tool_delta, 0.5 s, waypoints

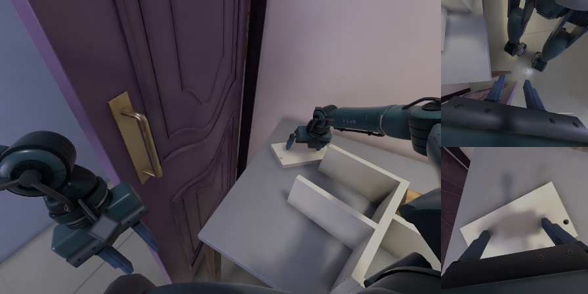R 330 547 610, 2 93 36, 100 0 -4, 110. L -136 366 138, 34 93 -13, -75 19 -63, 40. Base. Head -22 42. Camera 580, 0 67 74, 100 0 0

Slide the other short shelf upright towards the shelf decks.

R487487506505497483501 L499499500500500500500 B500500500
